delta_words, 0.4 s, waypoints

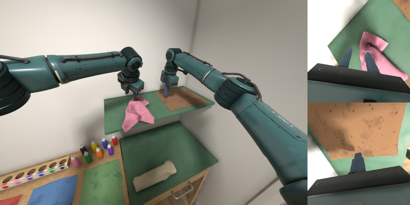R 73 256 554, -11 99 11, 37 14 -92, 0. L -117 227 474, -19 86 48, 81 41 -43, 41. Base. Head -12 30. Camera 1461, 0 50 87, 100 0 0

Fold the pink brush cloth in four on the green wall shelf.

R open 1 L left 2 up 13 near 6 cw 3 tipleft 2 B500500500 E500500
